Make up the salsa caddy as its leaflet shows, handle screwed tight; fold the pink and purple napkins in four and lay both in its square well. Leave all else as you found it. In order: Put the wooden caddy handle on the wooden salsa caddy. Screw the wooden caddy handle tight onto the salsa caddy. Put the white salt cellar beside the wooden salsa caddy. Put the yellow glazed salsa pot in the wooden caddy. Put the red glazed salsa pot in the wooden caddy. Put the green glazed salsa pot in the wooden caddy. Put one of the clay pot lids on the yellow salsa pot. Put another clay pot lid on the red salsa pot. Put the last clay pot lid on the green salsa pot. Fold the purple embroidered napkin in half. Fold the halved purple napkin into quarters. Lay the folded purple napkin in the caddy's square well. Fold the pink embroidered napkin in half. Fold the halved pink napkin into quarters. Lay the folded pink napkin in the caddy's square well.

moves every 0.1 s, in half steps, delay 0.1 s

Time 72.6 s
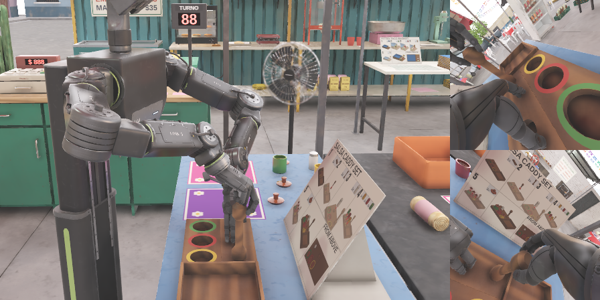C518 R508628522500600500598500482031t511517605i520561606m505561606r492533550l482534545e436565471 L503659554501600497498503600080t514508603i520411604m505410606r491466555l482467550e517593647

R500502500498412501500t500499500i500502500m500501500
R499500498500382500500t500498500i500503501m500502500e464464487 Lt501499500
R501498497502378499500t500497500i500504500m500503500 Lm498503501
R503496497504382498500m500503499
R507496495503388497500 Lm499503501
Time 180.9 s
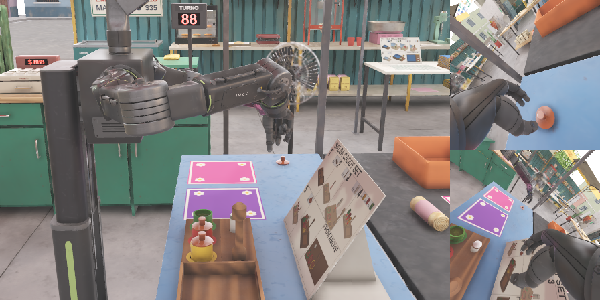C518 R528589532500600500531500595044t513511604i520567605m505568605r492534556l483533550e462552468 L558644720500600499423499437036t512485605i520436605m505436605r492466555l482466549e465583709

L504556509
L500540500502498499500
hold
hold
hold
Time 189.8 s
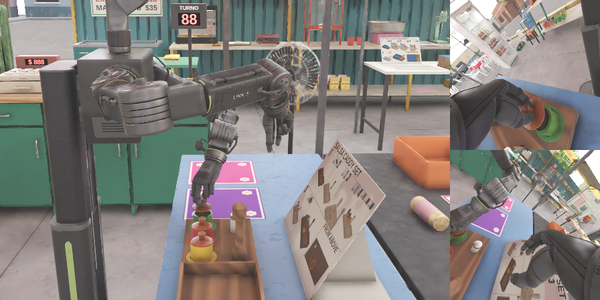C518 R528589532500600500531500595044t513511604i520567605m505568605r492534556l483533550e462552468 L483641565500600500548500587010t513471604i520449605m505448605r492465548l482466544e495598658

Lt501495499
hold
L500498504
hold
hold
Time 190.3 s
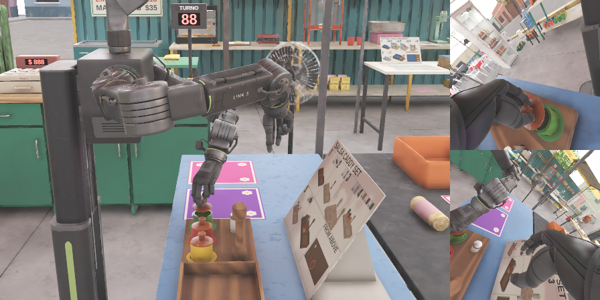C518 R528589532500600500531500595044t513511604i520567605m505568605r492534556l483533550e462552468 L484641565500600500548500588010t513471605i520449605m505448605r492465549l482466545e495598658

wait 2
L497500503503500501500
L497502503506500504500
L499506503509500505500t499495498r500500501
L499510503
L499512503505500502500
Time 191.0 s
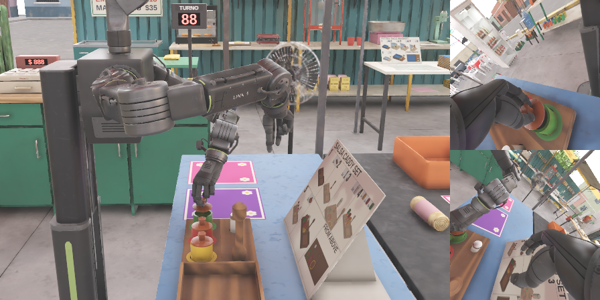C518 R528589532500600500531500595044t513511604i520567605m505568605r492534556l483533550e462552468 L484642566498600502548499587010t513471605i520449605m505448605r492465550l482466545e495597658

L496512502
L498512501
L498510501
L499510503
L497510503
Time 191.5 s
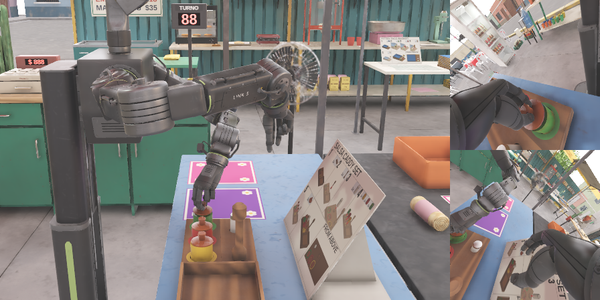C518 R528589532500600500531500595044t513511604i520567605m505568605r492534556l483533550e462552468 L484644566497600505548497587010t512471604i520449605m505448605r492465550l482466545e495598656

L496510502
L496510502
hold
hold
L498498501
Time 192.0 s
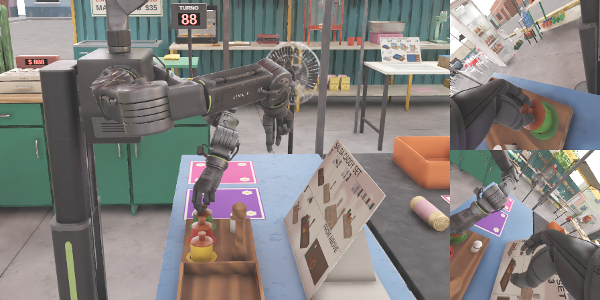C518 R528589532500600500531500595044t513511604i520567605m505568605r492534556l483533550e462552468 L483646566497600505548497587010t512472604i520449605m505449604r492465550l482466545e495599657

L499498503t501493499r500500499
hold
hold
Lt500493498
hold
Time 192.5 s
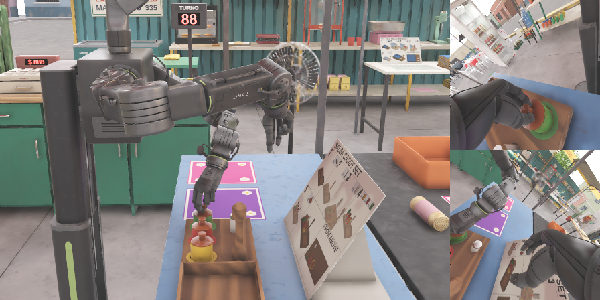C518 R528589532500600500531500595044t513511604i520567605m505568605r492534556l483533550e462552468 L484646566497600505548497587010t512471605i520449605m505449605r492465550l482466545e495599657

Lt500495499m500502500
Lt500499500i500501500m500501500
Lt500501500i500499500m500499500
Lt500501500
Lt500502500i500498500m500498500
Lt500502500i500497500m500497500
Lt500507499i500494500m500493500r500500501l500500501
Lt500508499i500494500m500490500
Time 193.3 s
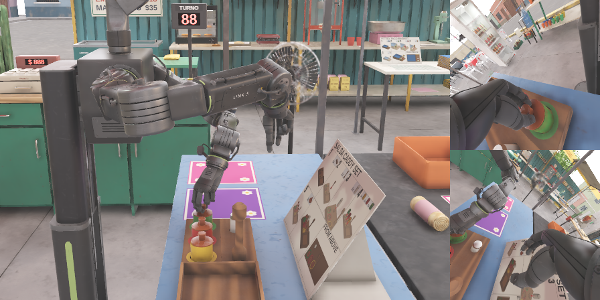C518 R528589532500600500531500595044t513511604i520567605m505568605r492534556l483533550e462552468 L484646566497600505548497587016t512474605i520446605m505446605r492465550l482466545e495599657

Lt500506500m500493501r500500502
Lm501499500l500500501
L498498501m501502500r500500502l500500501
L498486501l500500501
L499470503r499500502l500500501
